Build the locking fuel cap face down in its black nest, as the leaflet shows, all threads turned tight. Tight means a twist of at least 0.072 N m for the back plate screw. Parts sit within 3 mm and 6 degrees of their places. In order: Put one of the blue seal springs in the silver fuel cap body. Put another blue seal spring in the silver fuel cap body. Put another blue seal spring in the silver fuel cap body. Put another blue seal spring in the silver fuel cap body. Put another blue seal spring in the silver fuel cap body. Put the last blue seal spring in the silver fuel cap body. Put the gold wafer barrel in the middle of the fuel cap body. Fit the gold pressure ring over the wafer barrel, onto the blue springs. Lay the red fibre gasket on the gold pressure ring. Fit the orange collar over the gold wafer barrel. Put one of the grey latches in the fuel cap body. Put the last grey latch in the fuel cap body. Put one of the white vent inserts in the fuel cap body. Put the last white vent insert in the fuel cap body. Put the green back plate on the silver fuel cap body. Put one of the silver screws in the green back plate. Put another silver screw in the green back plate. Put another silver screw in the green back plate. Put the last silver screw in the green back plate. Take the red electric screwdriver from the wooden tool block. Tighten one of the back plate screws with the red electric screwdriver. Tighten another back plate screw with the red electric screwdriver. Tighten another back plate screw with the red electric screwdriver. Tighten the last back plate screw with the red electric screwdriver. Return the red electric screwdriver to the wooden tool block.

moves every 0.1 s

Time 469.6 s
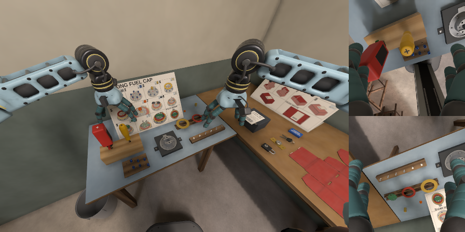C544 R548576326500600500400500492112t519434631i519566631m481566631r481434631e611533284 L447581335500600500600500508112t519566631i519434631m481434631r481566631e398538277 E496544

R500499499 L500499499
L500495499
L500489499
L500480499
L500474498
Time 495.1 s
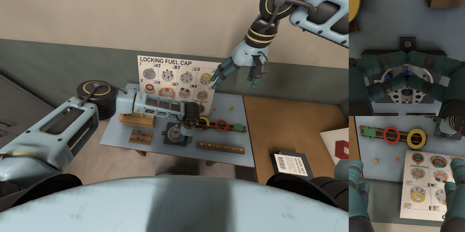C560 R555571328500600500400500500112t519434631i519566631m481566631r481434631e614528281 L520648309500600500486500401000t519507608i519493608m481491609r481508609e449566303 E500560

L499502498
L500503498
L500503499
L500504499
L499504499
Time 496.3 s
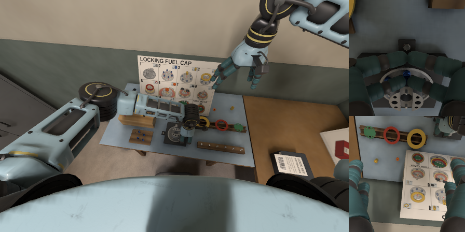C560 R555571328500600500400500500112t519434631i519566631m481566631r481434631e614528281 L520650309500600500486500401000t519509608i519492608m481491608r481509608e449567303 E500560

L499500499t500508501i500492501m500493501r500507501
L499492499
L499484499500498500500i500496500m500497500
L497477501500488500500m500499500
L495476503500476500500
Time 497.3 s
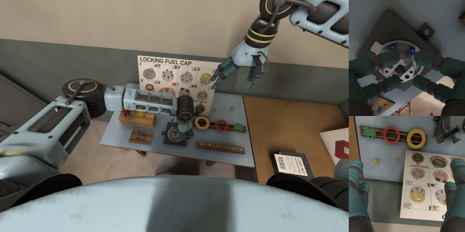C560 R555571328500600500400500500112t519434631i519566631m481566631r481434631e614528281 L513641312500600500559500419015t519516609i519484609m481485609r481515609e441564303 E500560

L469498505500432500500
L468499503500432500500
L467499501500432500500
L466499499500432500500
L465500498500432500500
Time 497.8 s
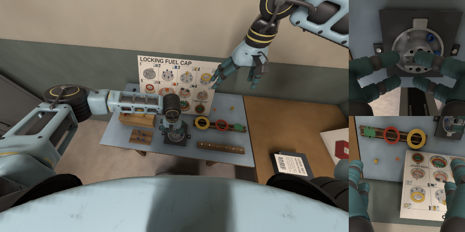C560 R555571328500600500400500500112t519434631i519566631m481566631r481434631e615528281 L501641313500600500600500496015t519516609i519484609m481485609r481515609e429567301 E500560

L465500496500432500500
L466500494499432500500
L467500492499432500500
L468500491499432501500
L470500489500432501500
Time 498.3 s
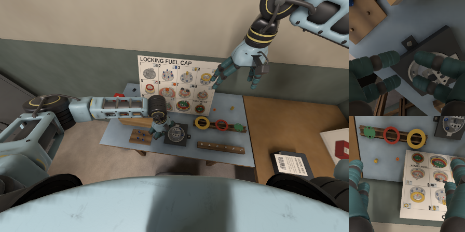C560 R555570328500600500400500500112t519434631i519566631m481566631r481434631e615528281 L488641311501600500565500576015t519516609i519484609m481485609r481515609e416570294 E500560

L472500488500432501500
L473500487500432500500
L472500487500435500500
L461500488499450500500
L447501490499467500500e459489469
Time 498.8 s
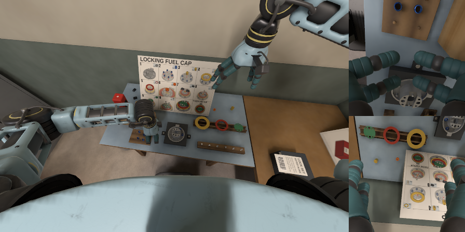C560 R555570328500600500400500500112t519434631i519566631m481566631r481434631e615528281 L477641307501600500489500599015t519516609i519484609m481485609r481515609e405573286 E500560

L434504491499483500500
L429508492500492501500
L435516493
L448522495
L467523496
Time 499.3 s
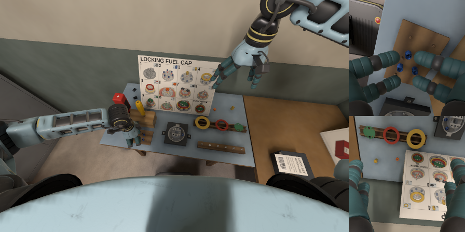C560 R555570328500600500400500500112t519434631i519566631m481566631r481434631e615528281 L453645304500600500479500598015t519516609i519484609m481485609r481515609e390566271 E500560

L482519498
hold
L498506499500500500500
hold
hold
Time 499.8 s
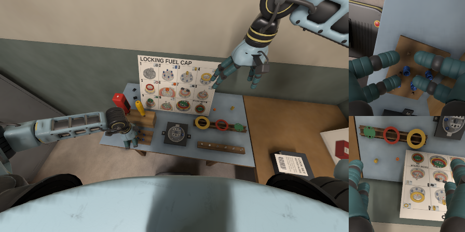C560 R555570328500600500400500500112t519434631i519566631m481566631r481434631e615528281 L450649304500600500479500598015t519516609i519484609m481485609r481515609e388567269 E500560

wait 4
L501499499
hold
hold
L501503499
L501506499
L500509499
L500509499
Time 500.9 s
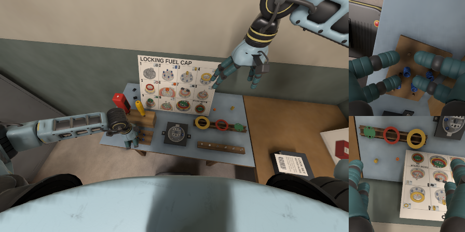C560 R555570328500600500400500500112t519434631i519566631m481566631r481434631e615528281 L451651304500600500479500598015t519516609i519484609m481485609r481515609e389567269 E500560

hold
hold
hold
hold
Lt500495500i500505500m500505500r500495500
hold
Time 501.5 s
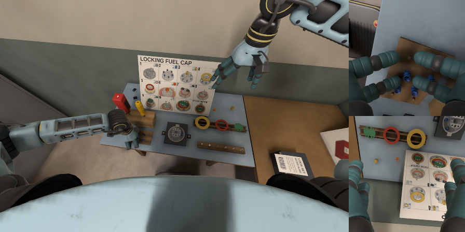C560 R555570328500600500400500500112t519434631i519566631m481566631r481434631e615528281 L451652304500600500479500598014t519515609i519485609m481485609r481515609e389568269 E500560

Lt500495500m500505500r500495500
Lt500495500i500505500m500505500r500495500
Lt500495500i500505500m500505500r500495500
Lt500495500i500505500m500500499r500500499
Lt500496500i500505500m500499500
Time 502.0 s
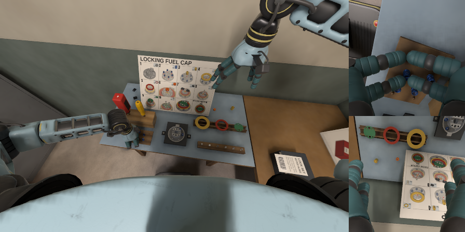C560 R555570328500600500400500500112t519434631i519566631m481566631r481434631e615528281 L451652304500600500479500598000t519507609i519492609m481491609r481509609e389568269 E500560

Lt500499499i500501499m500502499r500498499
Lt500499498i500502498m500504499r500496499
hold
hold
L500497499
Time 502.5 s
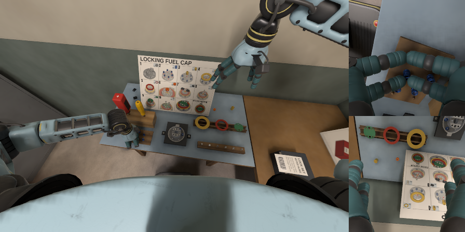C560 R555570328500600500400500500112t519434631i519566631m481566631r481434631e615528281 L451652304500600500479500598000t519506609i519493609m481491609r481509609e389568269 E500560

L501492499
L508481497500502500500
L519470493500505500500
L537471486500509500500
L555478482500512500500e526511531
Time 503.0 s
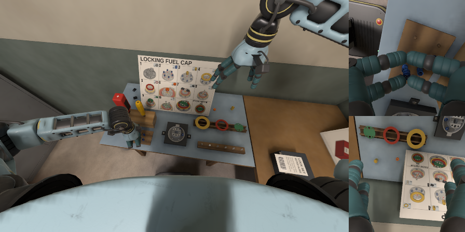C560 R555570328500600500400500500112t519434631i519566631m481566631r481434631e615528281 L457644302500600500484500599000t519506609i519493609m481492610r481508610e390567271 E500560

L568487486500514500500
L574494495500516500500
L572498513500516500500
L568501529500516500500
L559503537500514500500
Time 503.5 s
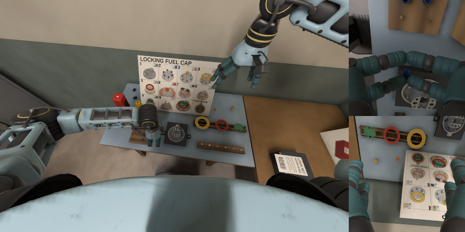C560 R555570328500600500400500500112t519434631i519566631m481566631r481434631e614528281 L483643305499600500505500600000t519506609i519493609m481492610r481508610e408575287 E500560

L549505536500512500500
L533510525501508499500
L517514514501505499500
L506512505
hold
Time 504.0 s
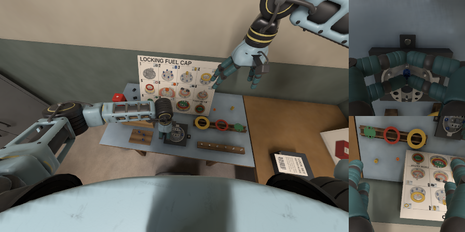C560 R555570328500600500400500500112t519434631i519566631m481566631r481434631e614528281 L494647313499600500514501599000t519506609i519493609m481492610r481508610e421577293 E500560

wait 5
L499500499i500501499
hold
hold
L498501499
L498502500
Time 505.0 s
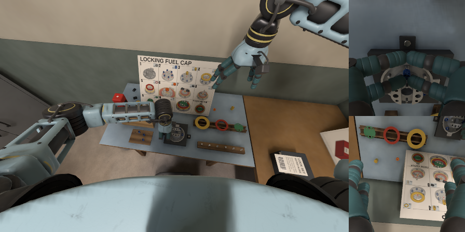C560 R555570328500600500400500500112t519434631i519566631m481566631r481434631e615528281 L494648313500600500514500599000t519506608i519493608m481492610r481508610e421578293 E500560

L499504500
L499504500i500502499
L500504499
L499504499
hold
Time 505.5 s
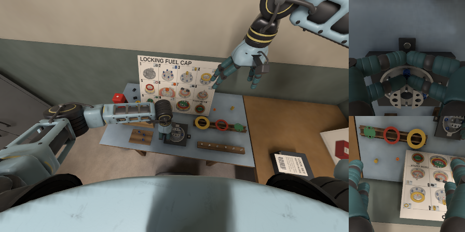C560 R555570328500600500400500500112t519434631i519566631m481566631r481434631e615528281 L494649313500600500514500599000t519506608i519493608m481492610r481508610e422578293 E500560

hold
hold
Li500501499
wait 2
L500501499t500500499i500500499m500502498r500497498
L500502499t500504500i500497500m500499499r500501499
Lt500508500i500493500m500494499r500506499
L499500499t500509501i500492501m500493500r500507500
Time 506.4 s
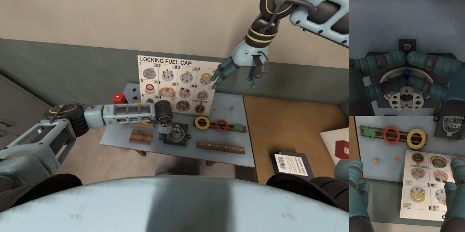C560 R555570328500600500400500500112t519434631i519566631m481566631r481434631e615528281 L494650313500600500514500599003t519509608i519491608m481491609r481509609e422579293 E500560

L499492499
L498484498500498500500
L490479493500490500500
L479479486500481500500
L467479477500470500500
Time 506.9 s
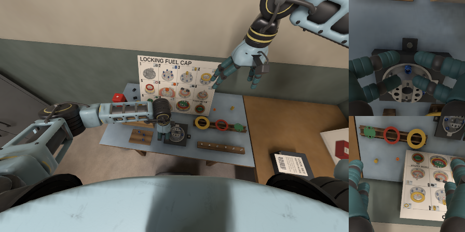C560 R555570328500600500400500500112t519434631i519566631m481566631r481434631e614528281 L491645311500600500506500600015t519516609i519484609m481485609r481515610e418577292 E500560

L458479471500462500500e456492478
L452482469500456500500
L448487470499453500500
L446494483499451500500
L445501498499449500500
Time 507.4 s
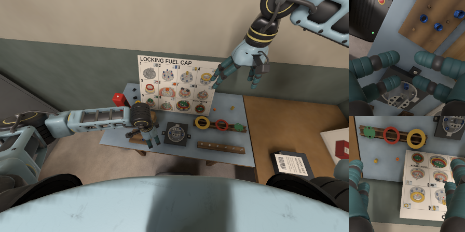C560 R555570328500600500400500500112t519434631i519566631m481566631r481434631e615528281 L474639302501600501453500588015t519516609i519484609m481484609r481515610e401574281 E500560

L448511512499448501500
L451519520499449501500
L459523522499454501500
L466523520500461500500
L478520513500474500500
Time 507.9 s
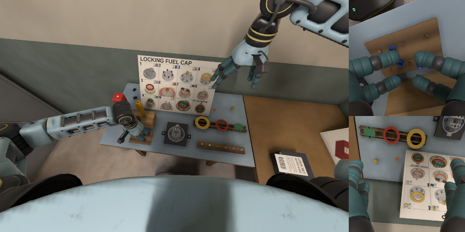C560 R555570328500600500400500500112t519434631i519566631m481566631r481434631e615528281 L457645308500600499409501543015t519516609i519484609m481484609r481515610e392572271 E500560

L488516507
L495510502
hold
hold
hold
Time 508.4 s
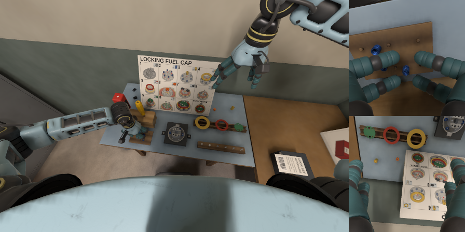C560 R555570328500600500400500500112t519434631i519566631m481566631r481434631e615528281 L454649310500600499405501531015t519516609i519484609m481484609r481515610e392573270 E500560

hold
L501503499
L501507499
L501509499
L500509499
L500506499
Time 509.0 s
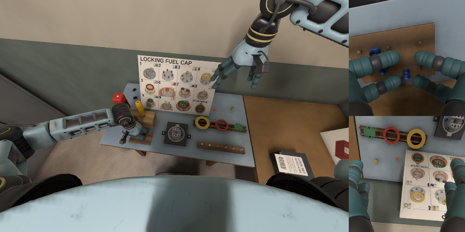C560 R555570328500600500400500500112t519434631i519566631m481566631r481434631e615528281 L454652310500600499405500531015t519516609i519484609m481484609r481515610e392574270 E500560

Le502499503
L500501499501500500500
hold
hold
hold
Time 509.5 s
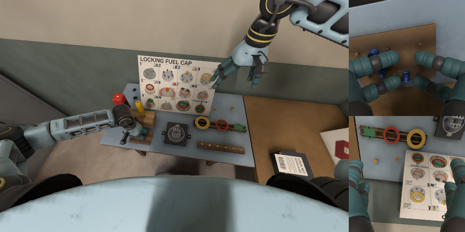C560 R555570328500600500400500500112t519434631i519566631m481566631r481434631e615528281 L454653310500600500405500531015t519516609i519484609m481484609r481515610e392574270 E500560

Lt500495500i500505500m500505500r500494500
hold
Lt500495500i500505500m500505500
Lt500495500i500505500m500505500r500494500
Lt500495500i500505500m500500499r500500499
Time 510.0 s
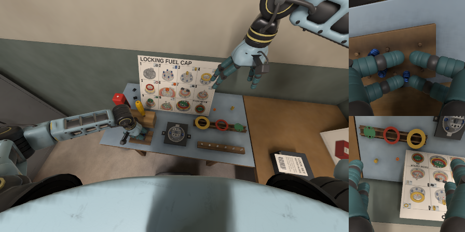C560 R555570328500600500400500500112t519434631i519566631m481566631r481434631e615528281 L454653310500600500405500531003t519509609i519490609m481489610r481510610e392574270 E500560

Lt500495500i500505500m500500499r500500499
Lt500496500i500505500
Lt500500499i500501498m500504498r500496498
Li500501498
hold
L500499499
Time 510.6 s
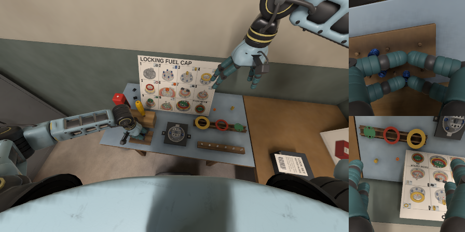C560 R555570328500600500400500500112t519434631i519566631m481566631r481434631e615528281 L454653310500600500405500531000t519507609i519493608m481491608r481509609e392574270 E500560

L500497499t500498499i500503498m500504498r500495498
L502492498t500497498i500503497m500505497r500494497
L510483497500502500500i500504497m500506497r500494496
L521475495500505501500t500499500i500500499m500503499r500497499
L538473491500509501500r500497498
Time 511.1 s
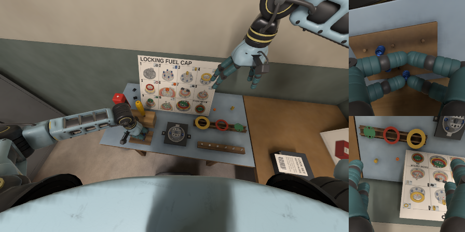C560 R555570328500600500400500500112t519434631i519566631m481566631r481434631e615528281 L456649309500600500405500533000t519506608i519494608m481490609r481508609e393573271 E500560

L553476488500512500500
L564483486500514500500
L570490485500515500500t500500499e547519535
L572497484500516500500
L571501484500516500500
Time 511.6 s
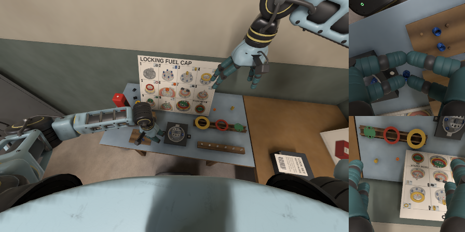C560 R555570328500600500400500500112t519434631i519566631m481566631r481434631e615528281 L479643305500600500413500549000t519507608i519493608m481490609r481508609e406579283 E500560

L564503485500514500500
L554505487500512500500i500502499m500504497
L536510491500508499500t500498499i500505498m500506496r500494496
L520514495t500497498i500505497m500506495r500494495
L507513497t500499500i500501500m500502498r500498498
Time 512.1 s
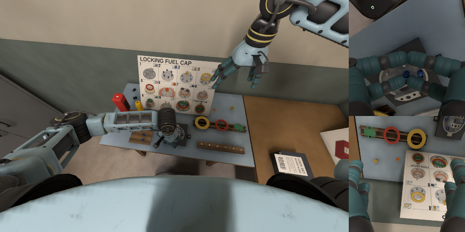C560 R555570328500600500400500500112t519434631i519566631m481566631r481434631e614528281 L498646301499600500421499561000t519506608i519494607m481491609r481508609e423585289 E500560

L502508498
hold
Lr500498499
hold
hold
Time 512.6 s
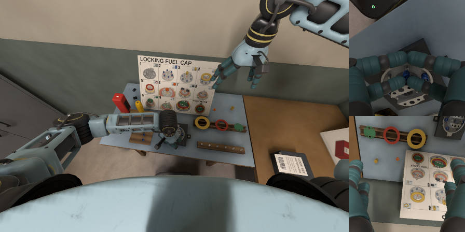C560 R555570328500600500400500500112t519434631i519566631m481566631r481434631e614528281 L499648300500600500421500561000t519507608i519493608m481491609r481508609e424586289 E500560

L498501499
L498502498
L497503498
L498503498
L499504499
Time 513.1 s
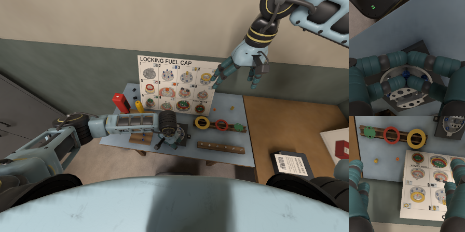C560 R555570328500600500400500500112t519434631i519566631m481566631r481434631e614528281 L498648300500600500421500561000t519507608i519493608m481491609r481508609e423586288 E500560

L499504499
hold
hold
hold
hold
L500501499t500501500i500500499r500498499
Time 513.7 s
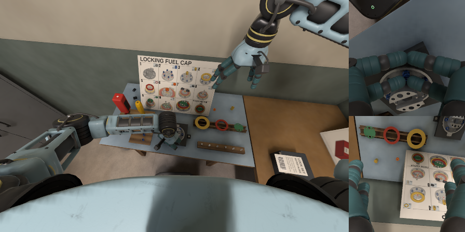C560 R555570328500600500400500500112t519434631i519566631m481566631r481434631e615528281 L498650300500600500421500561000t519507608i519493608m481491609r481508609e423586288 E500560

L500502499t500504500i500496500m500498499r500502499
Lt500507501i500493501m500495501r500506500
L499500499t500508501i500492501m500494501r500508500
L499492499
L496485499t500503500
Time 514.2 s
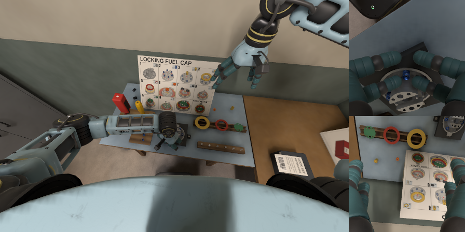C560 R555570328500600500400500500112t519434631i519566631m481566631r481434631e614528281 L498649300500600500421500561013t519515609i519486609m481486609r481515609e423586288 E500560

L483483499500502500500r500501500
L466486499500504500500
L447491499500507500500
L434495498500509500500e442475479
L426499498500510500500
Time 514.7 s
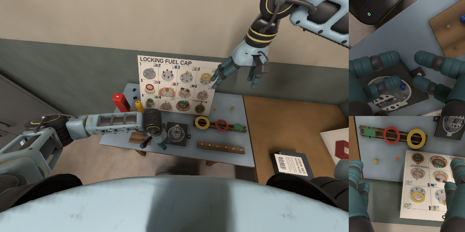C560 R555570328500600500400500500112t519434631i519566631m481566631r481434631e615528281 L483645300501600500426500567015t519516609i519485609m481485609r481515609e411581285 E500560

L425503498500509501500
L431506498500508501500
L442508498500507501500
L461510498
L478511498
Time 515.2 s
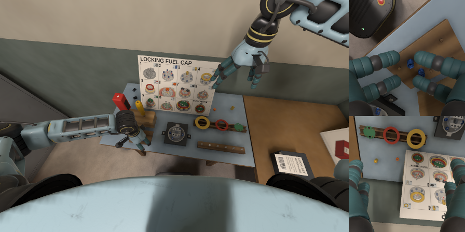C560 R555570328500600500400500500112t519434631i519566631m481566631r481434631e615528281 L460647300500600500432500574015t519516609i519485609m481485609r481515609e393572272 E500560

L491508499
hold
hold
hold
L500500499
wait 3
L501500499
hold
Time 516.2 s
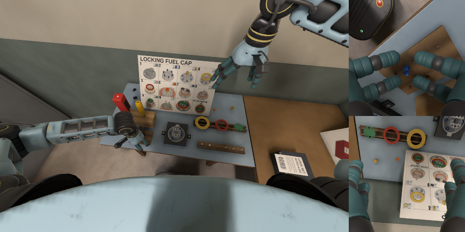C560 R555570328500600500400500500112t519434631i519566631m481566631r481434631e615528281 L459649300500600500433500574015t519516609i519485609m481485609r481515609e392571271 E500560

hold
hold
L500503499
L500506499500501500500
L500509499
L500509499
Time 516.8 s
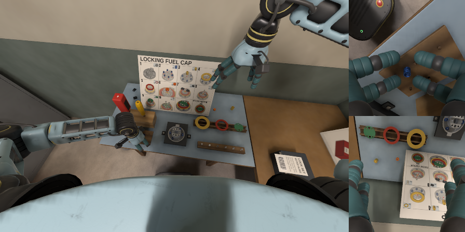C560 R555570328500600500400500500112t519434631i519566631m481566631r481434631e615528281 L459651300500600500433500574015t519516609i519485609m481485609r481515609e392572271 E500560

hold
hold
hold
hold
Lt500495500i500505500m500505500r500495500
hold
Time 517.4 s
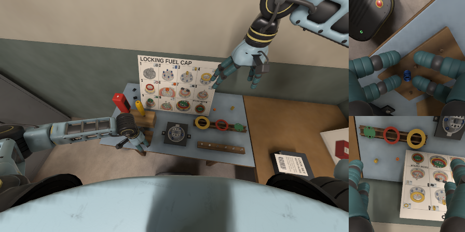C560 R555570328500600500400500500112t519434631i519566631m481566631r481434631e615528281 L459652300500600500433500574011t519514609i519486609m481486609r481514609e392573271 E500560

Lt500495500i500505500m500505500r500495500
Lt500495500i500505500m500505500r500495500
Lt500495500i500505500m500505500r500495500
Lt500495500i500505500m500500499r500501500
L500501499t500499500i500501500m500501500r500499500
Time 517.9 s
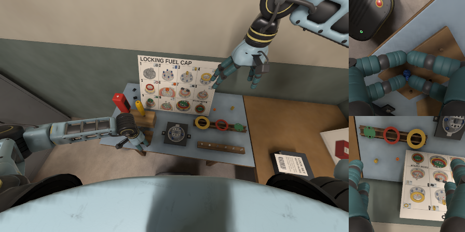C560 R555570328500600500400500500112t519434631i519566631m481566631r481434631e615528281 L459652300500600500433500574000t519507610i519493609m481491609r481509609e392573271 E500560

Lt500499498i500502498m500503498r500497498
Li500502498m500504499r500496499
Lt500498498i500503497m500505498r500495498
L500500499i500502498m500504498r500496498
L500498499t500499500i500502499m500504498r500496498
L501493500t500499500
L508483503
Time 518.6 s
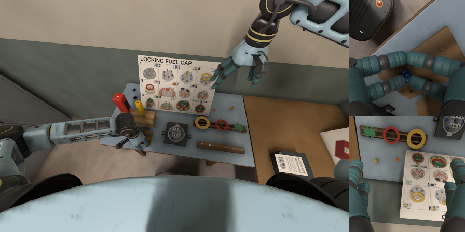C560 R555570328500600500400500500112t519434631i519566631m481566631r481434631e615528281 L459652300500600500433500574000t519506608i519493608m481492609r481509609e392573271 E500560

L517473506
L533468511
L546468517500501500500e532504536
L553475521499506500500
L552483522500514500500
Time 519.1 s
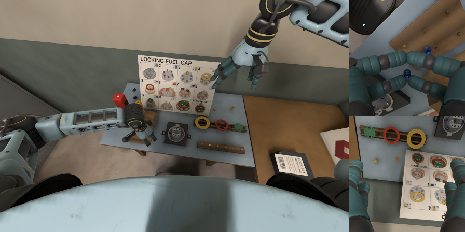C560 R555570328500600500400500500112t519434631i519566631m481566631r481434631e615528281 L471642305500600500434500575000t519506609i519493608m481492609r481509609e400574280 E500560

L543491521500530500500
L533496519500544500500
L526498518500555499500
L523499518500560499500
L523500518501562499500
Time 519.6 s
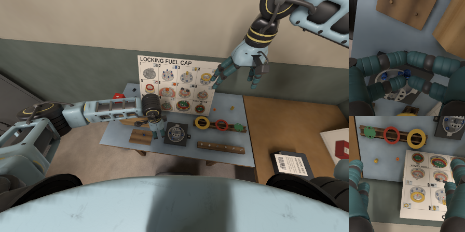C560 R555570328500600500400500500112t519434631i519566631m481566631r481434631e615528281 L485640312500600499483501598000t519506609i519493608m481492609r481509609e412573291 E500560

L524500518501562499500
L526501518501562499500
L527501517501562500500
L528502516501562500500
L528504515501561500500
